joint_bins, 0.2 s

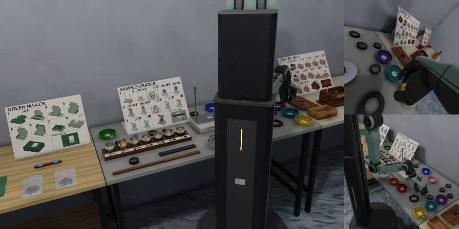R joints 27 -8 127 2 -82 -4, 467 -164 133, 0 0 -100, 92 -39 0, 35, tips 20 29 149, 31 83 150, 8 83 150, -13 48 80. Torso joints 667. Base. Camera -1477 -187 957, 84 33 -42, 34 -94 -6

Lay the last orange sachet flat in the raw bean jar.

127 129 127 127 128 129 77 128 128 128 128 128 128 128 128 128 128 128 128 128 127 128 137
